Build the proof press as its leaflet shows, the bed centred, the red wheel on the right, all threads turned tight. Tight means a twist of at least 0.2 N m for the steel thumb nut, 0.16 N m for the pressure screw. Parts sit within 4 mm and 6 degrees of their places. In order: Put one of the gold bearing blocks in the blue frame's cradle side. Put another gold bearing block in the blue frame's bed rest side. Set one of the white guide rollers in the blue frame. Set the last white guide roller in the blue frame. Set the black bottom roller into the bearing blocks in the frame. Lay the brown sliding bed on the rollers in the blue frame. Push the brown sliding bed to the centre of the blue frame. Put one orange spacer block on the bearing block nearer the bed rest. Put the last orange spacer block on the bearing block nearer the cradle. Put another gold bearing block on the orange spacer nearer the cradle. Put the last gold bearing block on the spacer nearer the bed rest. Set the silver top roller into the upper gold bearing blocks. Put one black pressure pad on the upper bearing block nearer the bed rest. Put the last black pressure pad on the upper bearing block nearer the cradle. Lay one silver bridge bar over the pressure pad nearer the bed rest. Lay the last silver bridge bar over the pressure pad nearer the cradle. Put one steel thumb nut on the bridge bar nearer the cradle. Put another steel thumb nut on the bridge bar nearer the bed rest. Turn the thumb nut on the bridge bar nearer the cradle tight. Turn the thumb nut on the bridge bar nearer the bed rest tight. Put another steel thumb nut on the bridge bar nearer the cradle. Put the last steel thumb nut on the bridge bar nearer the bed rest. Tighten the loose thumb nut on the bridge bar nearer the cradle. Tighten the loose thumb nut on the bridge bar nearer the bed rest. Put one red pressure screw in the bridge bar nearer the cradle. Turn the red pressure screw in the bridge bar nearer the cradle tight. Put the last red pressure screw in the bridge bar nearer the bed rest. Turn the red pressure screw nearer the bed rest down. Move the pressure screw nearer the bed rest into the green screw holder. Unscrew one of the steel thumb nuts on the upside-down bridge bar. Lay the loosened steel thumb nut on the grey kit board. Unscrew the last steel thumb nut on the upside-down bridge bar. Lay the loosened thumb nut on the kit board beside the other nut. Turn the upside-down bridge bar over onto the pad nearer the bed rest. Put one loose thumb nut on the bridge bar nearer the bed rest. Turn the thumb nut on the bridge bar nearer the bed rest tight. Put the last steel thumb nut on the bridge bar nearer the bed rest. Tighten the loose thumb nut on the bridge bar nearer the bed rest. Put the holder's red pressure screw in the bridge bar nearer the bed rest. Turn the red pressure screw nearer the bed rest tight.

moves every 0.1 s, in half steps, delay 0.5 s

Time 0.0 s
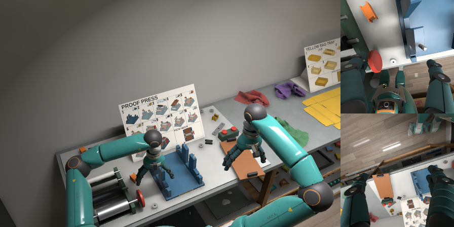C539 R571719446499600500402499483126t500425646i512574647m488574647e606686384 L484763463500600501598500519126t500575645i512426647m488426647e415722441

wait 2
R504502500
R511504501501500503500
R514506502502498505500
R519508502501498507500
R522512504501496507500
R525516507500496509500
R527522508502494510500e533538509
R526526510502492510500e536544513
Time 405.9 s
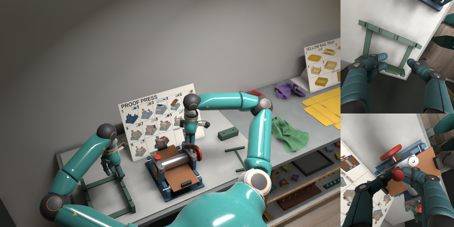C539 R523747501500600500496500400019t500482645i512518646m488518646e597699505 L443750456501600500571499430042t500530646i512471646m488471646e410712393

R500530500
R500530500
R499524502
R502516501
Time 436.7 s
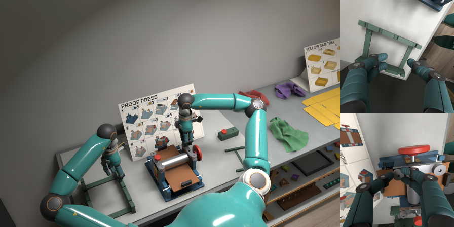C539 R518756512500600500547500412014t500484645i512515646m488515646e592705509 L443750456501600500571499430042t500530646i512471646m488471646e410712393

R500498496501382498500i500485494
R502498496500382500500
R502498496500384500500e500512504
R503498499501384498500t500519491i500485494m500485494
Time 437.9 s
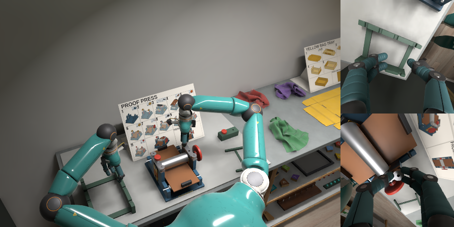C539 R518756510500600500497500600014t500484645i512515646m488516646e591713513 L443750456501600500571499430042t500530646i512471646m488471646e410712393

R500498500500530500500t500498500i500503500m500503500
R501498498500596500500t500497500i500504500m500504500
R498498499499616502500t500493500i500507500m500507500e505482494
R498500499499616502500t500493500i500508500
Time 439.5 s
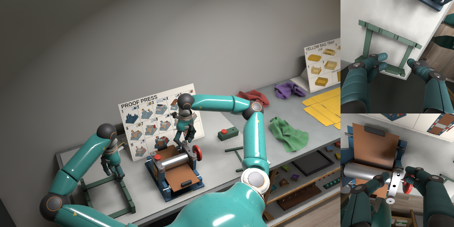C539 R517755511500600500580500560034t500474645i512525647m488525647e591710512 L443750456501600500571499430042t500530646i512471646m488471646e410712393

R502500501500616500500
R502500501500616500500e504482491
R502500501502618501500
R502500501501618503500
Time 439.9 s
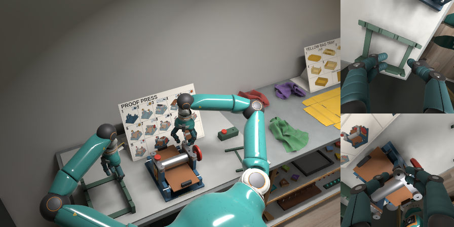C539 R517755511500600500597500475034t500474645i512525647m488525647e591708510 L443750456501600500571499430042t500530646i512471646m488471646e410712393

R503500499499616502500
R503500499499616502500e504484491
R503502499500618500500
R503502499500618500500t500507501i500491500m500491500
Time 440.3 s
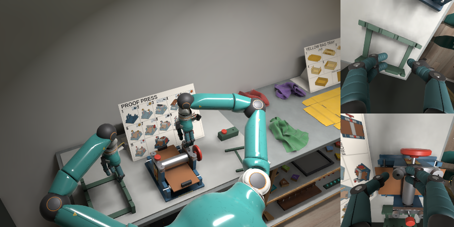C539 R518755512501600500541499409034t500474645i512525647m488525647e592704509 L443750456501600500571499430042t500530646i512471646m488471646e410712393

R501502498499616502500t500511501i500488500m500489500
R501500498499590502500t500506500i500496500m500496500e502486492
R501500498500542500500t500508497i500493498m500493498
R500500500500510500500t500515493i500488495m500487495
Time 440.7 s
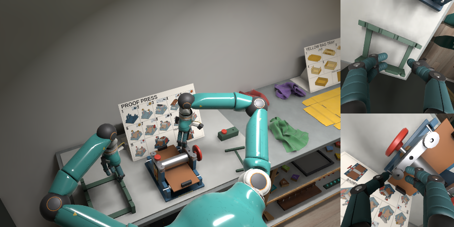C539 R518755512500600500455500411034t500474645i512525647m488525647e593701507 L443750456501600500571499430042t500530646i512471646m488471646e410712393

Rt500520490i500483493m500482493
Rt500515493i500487495m500486495
R500498500t500516494m500486495
hold
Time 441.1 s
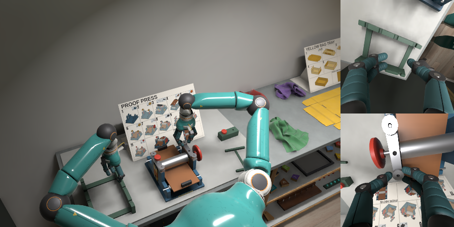C539 R518755511500600500404500471019t500482646i512517647m488518647e593698505 L443750456501600500571499430042t500530646i512471646m488471646e410712393

R500498500500474500500
R499498502501426498500
R499498502501394498500
R497498501500384500500t500514494i500488496m500487495e499512506
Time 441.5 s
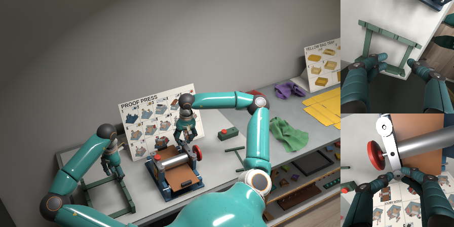C539 R518756511500600499403500476015t500484644i512515646m488516646e593698505 L443750456501600500571499430042t500530646i512471646m488471646e410712393

R497498501500384500500
R497496501501384498500
R497496501501382498500t500513494i500490496m500488495
R496498500500382500500t500515493i500488495m500487495e497510505
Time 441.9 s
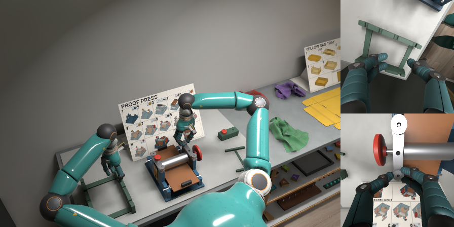C539 R518756511500600500418500442015t500484645i512515646m488515646e593699506 L443750456501600500571499430042t500530646i512471646m488471646e410712393

R496496498500382500500t500517492i500486494m500486494
R496496498501382498500t500518491i500485494m500484493
R496498498501384498500
R497496496500384500500e498508504
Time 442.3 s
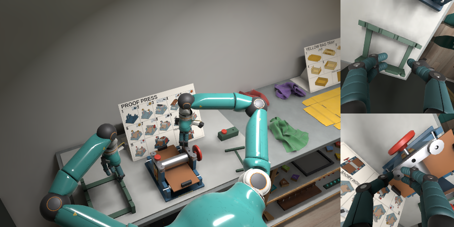C539 R518756512501600500493500400015t500484645i512515646m488515646e592703508 L443750456501600500571499430042t500530646i512471646m488471646e410712393

R499496497500382500500
R499496497500382500500
R499496497501382498500e497510505
R500496496501384498500
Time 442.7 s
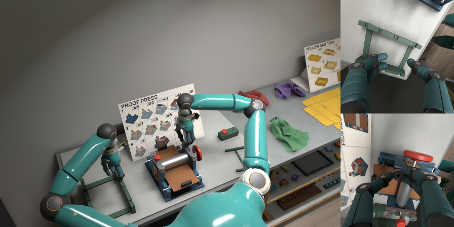C539 R517756512501600500573500432014t500484644i512515646m488515646e591706510 L443750456501600500571499430042t500530646i512471646m488471646e410712393

R502496496500384500500
R502496496500382500500e501508503
R501496498501382498500
R503496499501382498500
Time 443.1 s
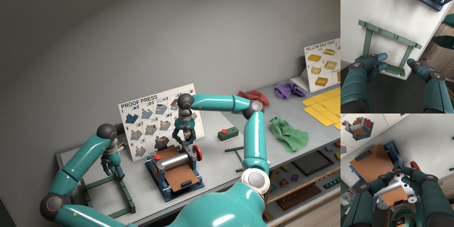C539 R517756511500600500599500515014t500484644i512515646m488515646e591709511 L443750456501600500571499430042t500530646i512471646m488471646e410712393

R503496499500382500500
R504502500499384497500t500519491i500484493m500482492e498510504
R504502502499384497500
R502500501500382500500i500483493
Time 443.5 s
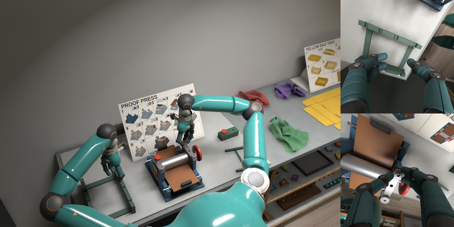C539 R517755511500600500551500586014t500484644i512515646m488515646e591711512 L443750456501600500571499430042t500530646i512471646m488471646e410712393

R502500501500382500500
R501498503501384498500e494510504
R501496503501410498500
R500498500500456500500
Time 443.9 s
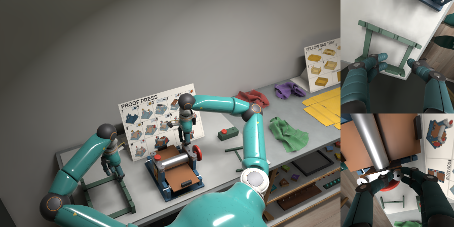C539 R518755511500600500465500594014t500484644i512515646m488515646e591714513 L443750456501600500571499430042t500530646i512471646m488471646e410712393

R500500500t500517492i500485494m500484493
Rt500513495i500489496m500487495
hold
hold
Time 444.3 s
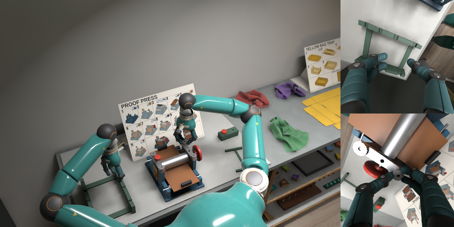C539 R518755511500600500406500534014t500484644i512515646m488515646e590717514 L443750456501600500571499430042t500530646i512471646m488471646e410712393

hold
R500502500
hold
hold
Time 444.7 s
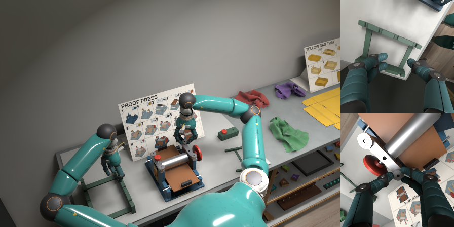C539 R518755511499600499403500524014t500484645i512515646m488515646e590718514 L443750456501600500571499430042t500530646i512471646m488471646e410712393

hold
R500496500
R500492500
hold
hold
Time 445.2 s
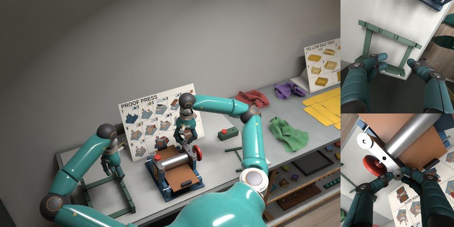C539 R518755511499600499403500524015t500483645i512515646m488515646e590718514 L443750456501600500571499430042t500530646i512471646m488471646e410712393

hold
R506478501500518500500
R512460503500538500500
R524470511500558500500
R536492517500574500500e536488490
